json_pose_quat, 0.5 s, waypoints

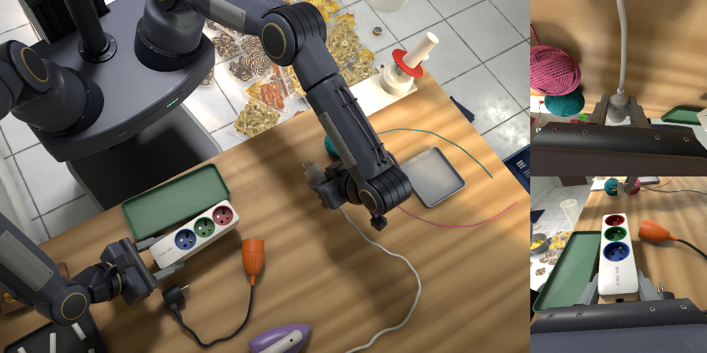R 484 -163 50, 7 82 -57, 100 -9 0, 54. L 565 181 60, -50 2 -87, -9 -100 2, 32. Camera 705 -193 960, -23 29 -93, 65 76 8
{"right": {"position": [0.484, -0.163, 0.050], "rotation": [0.314, -0.654, -0.598, -0.340], "gripper": 0.054}, "left": {"position": [0.565, 0.181, 0.060], "rotation": [0.000, 0.965, -0.045, -0.258], "gripper": 0.032}}

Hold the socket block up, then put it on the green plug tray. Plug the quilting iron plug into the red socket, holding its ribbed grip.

{"right": {"position": [0.466, -0.083, 0.139], "rotation": [0.439, -0.513, -0.654, -0.341], "gripper": 0.044}, "left": {"position": [0.546, 0.155, 0.226], "rotation": [0.124, 0.940, -0.271, -0.166], "gripper": 0.000}}
